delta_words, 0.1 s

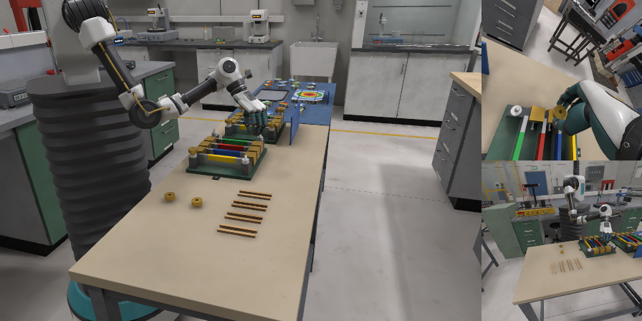R 44 407 1105, 0 100 0, 81 0 -58, 25, tips 14 24 125, 21 65 125, 4 64 125, -12 59 121, -28 61 109. Base. Camera 1381, -1 43 90, 100 1 0

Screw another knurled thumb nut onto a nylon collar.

R right 3 away 11 ccw 19 close 15t501506499i500498499m500499500r500500500 B500500500
